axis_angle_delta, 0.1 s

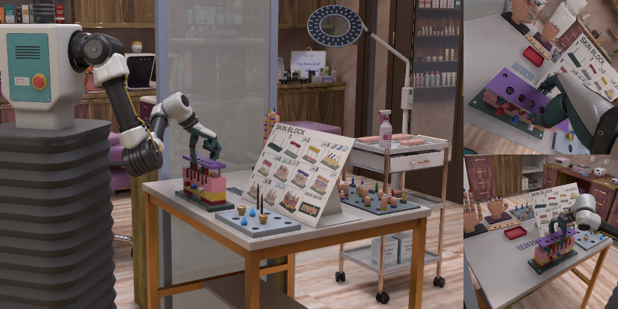R 357 -371 154, -1 -2 -100, 73 -68 1, 51, tips 15 13 124, 24 79 125, 6 79 125, -10 43 56, -22 42 51. Base. Camera -1681 -1109 588, 94 29 -19, 30 -95 0

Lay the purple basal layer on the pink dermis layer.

position: -0.1 0.0 -1.2; gripper: 3.6; thumb: 0.1 1.8 -0.2; index: -0.1 -0.9 -0.1; middle: 0.0 -1.0 -0.2; ring: 0.0 0.0 0.0; little: 0.1 -0.1 0.1
base: 0.0 0.0 0.0
